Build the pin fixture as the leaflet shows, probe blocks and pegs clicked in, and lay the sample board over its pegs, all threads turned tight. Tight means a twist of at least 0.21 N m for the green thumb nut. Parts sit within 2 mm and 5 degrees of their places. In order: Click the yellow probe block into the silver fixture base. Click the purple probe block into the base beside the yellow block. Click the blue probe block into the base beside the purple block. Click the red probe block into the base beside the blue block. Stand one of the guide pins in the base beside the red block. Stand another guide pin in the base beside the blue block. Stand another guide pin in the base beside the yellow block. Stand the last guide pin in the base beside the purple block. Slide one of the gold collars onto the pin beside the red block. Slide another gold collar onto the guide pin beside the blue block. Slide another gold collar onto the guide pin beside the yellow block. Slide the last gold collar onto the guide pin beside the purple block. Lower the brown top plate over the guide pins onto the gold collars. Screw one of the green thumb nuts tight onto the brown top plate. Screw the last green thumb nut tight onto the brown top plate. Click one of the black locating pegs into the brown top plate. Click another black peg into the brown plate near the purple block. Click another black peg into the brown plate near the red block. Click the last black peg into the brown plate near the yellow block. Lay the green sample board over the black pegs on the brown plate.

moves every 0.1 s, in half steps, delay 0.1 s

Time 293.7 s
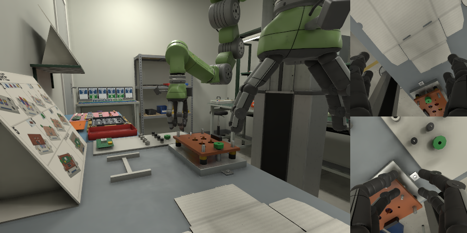C509 R502536426500600499517501598032t518476646i518524647m482524647r482476646e552488481 L543514319500600500402500518126t518574647i518426647m482426647r482574647e585475379

R467512566502418502500
R468518558502436502500
R472524553502456500500
R478532542502478500500
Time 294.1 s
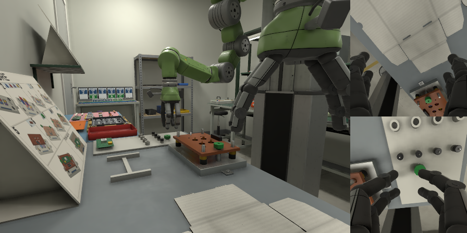C509 R494539439500600499468500595032t518476646i518524647m482525647r482476646e555486486 L543514319500600500402500518126t518574647i518426647m482426647r482574647e585475379

R488534528500492500500
R495524513
hold
hold
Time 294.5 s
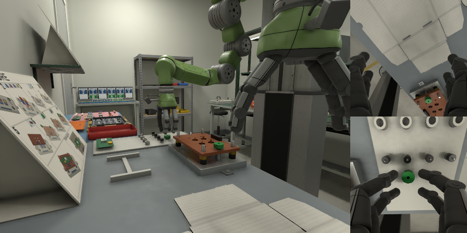C509 R492545444501600500461501592032t518476646i518524647m482525647r482476646e556487486 L543514319500600500402500518126t518574647i518426647m482426647r482574647e585475379

hold
hold
R502512502t500504500i500496500m500496500r500504500
R502526502
R500532500t501500500i500498500m500498500r500501500
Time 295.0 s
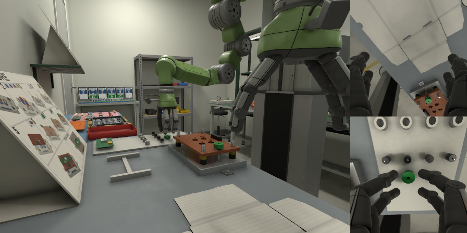C509 R492546444500600500461500592031t518476646i518523647m482524647r482477646e556487487 L543514319500600500402500518126t518574647i518426647m482426647r482574647e585475379

R500528500t500508497i500486495m500486495r500513496
R502518500t500501500i500499500m500499500r500501500
Rt500507498i500490497m500490497r500510497
Rt500497502i500506502m500505502r500495502
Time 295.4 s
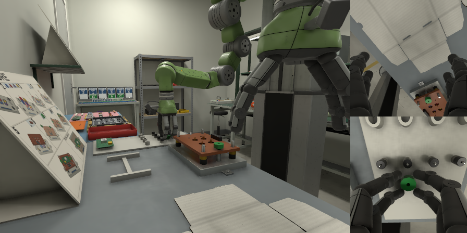C509 R492552444500600500461500592016t518483645i518514644m482515644r482485644e556489486 L543514319500600500402500518126t518574647i518426647m482426647r482574647e585475379

hold
hold
Rt500504500i500497501m500497501r500503501
Rt500505500i500496501m500496501r500504501
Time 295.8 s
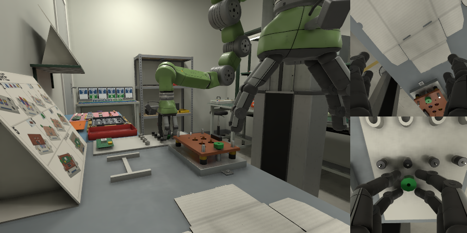C509 R492552444500600500461500592023t518480647i518519646m482519646r482481646e556489486 L543514319500600500402500518126t518574647i518426647m482426647r482574647e585475379

Rt500505500i500496500m500496500r500505500
Rt500505500i500495500m500495500r500505500
Rt500505500i500495500m500495500r500506500
Rt500505500i500495500m500495500r500505500
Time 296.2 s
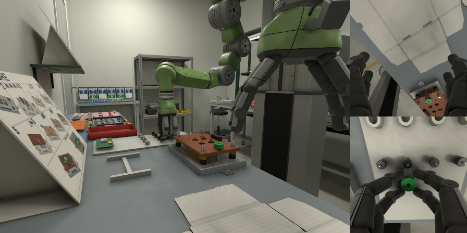C509 R492552444500600500461500592012t518486647i518515647m482514647r482486647e556489486 L543514319500600500402500518126t518574647i518426647m482426647r482574647e585475379

Rt500505500i500495500m500495500r500506500
Rt500505500i500495500m500494500r500506500
Rt500505500i500495500m500494500r500505500
Rt500503499i500495498m500495498r500505498
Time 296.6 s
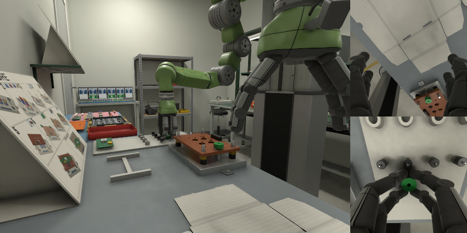C509 R492552444500600500461500592001t518492647i518509647m482509647r482492647e556489486 L543514319500600500402500518126t518574647i518426647m482426647r482574647e585475379

Rt500509496i500487494m500487494r500513494
Rt500514493i500480490m500480489r500520489
R504488499t500514493i500480490m500480489r500521489
R508470494m500483491
